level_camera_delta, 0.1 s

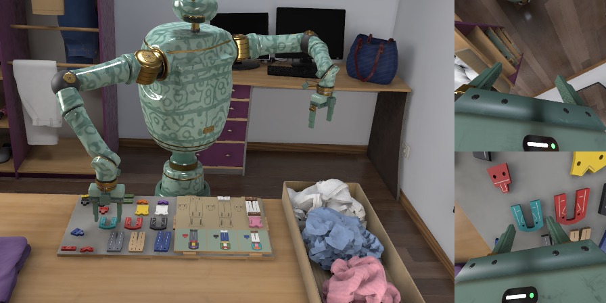R -345 999 1511, -1 100 0, 100 1 5, 64. L 422 803 1985, 0 100 0, 71 0 71, 110. Base. Camera 1042, 2 43 90, 100 -6 0

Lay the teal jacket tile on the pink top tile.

R498508501 L500500500 B500500500
